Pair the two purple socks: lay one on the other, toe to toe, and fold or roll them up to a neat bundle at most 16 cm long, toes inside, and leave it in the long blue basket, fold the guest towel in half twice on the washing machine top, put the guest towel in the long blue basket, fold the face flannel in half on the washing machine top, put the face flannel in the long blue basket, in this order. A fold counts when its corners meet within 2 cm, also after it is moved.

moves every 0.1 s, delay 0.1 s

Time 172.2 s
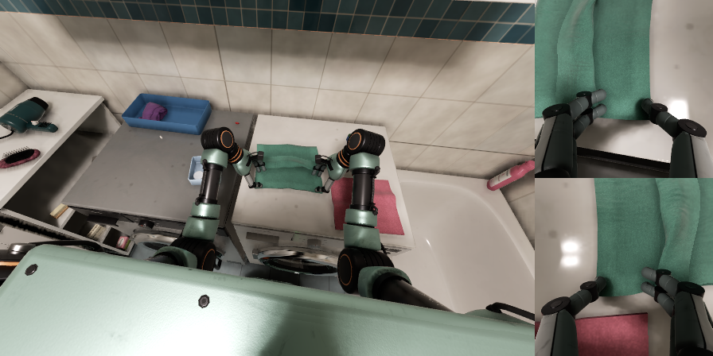C557 R549648343467594509508493599048t500467645i512532647m488532646e558616263 L495648347548588505494509401048t500533645i512468646m488468646e457620269 E509557

Lm500500501
Rt500499501
Rt500504500i500495500m500495500 Lt500496501i500504501m500504501
Rt500511500i500488500m500488500 Lt500489500i500511500m500512500
Rt500512500i500488500 L500504500501500501500t500488500i500512500
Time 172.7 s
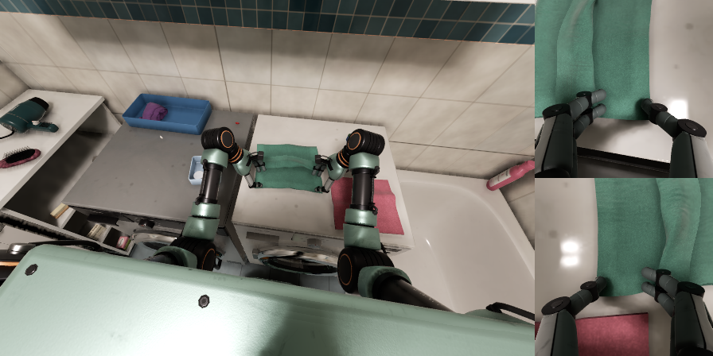C557 R549648343468594509508493599047t500467645i512531647m488532646e558616263 L495648347548588505494509401048t500533645i512468646m488468647e457620269 E509557

Rt500511500i500488500m500488500 L500504499t500488500i500512500m500513500
R500504498501501500500i500495500m500489500 L500504498501500500500t500495500i500505500m500505500
Rt500504500i500495500m500501500 L500504498501500500500t500496500i500505500m500499500
R500504497501500500500t500504500m500503500 L500504498501500500500t500499500i500501500m500502500
